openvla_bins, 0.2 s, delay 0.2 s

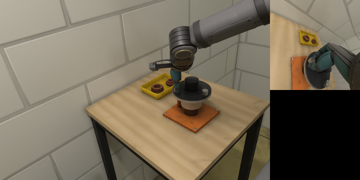R 137 -9 718, 12 85 51, 11 -52 85, 11, tips 13 23 104, 13 56 105, 6 38 53. Base. Camera 504, -12 -85 -51

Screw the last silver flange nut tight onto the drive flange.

128 128 128 121 78 99 41 128 128 128 128 128 128 128 129 130 128 128 128
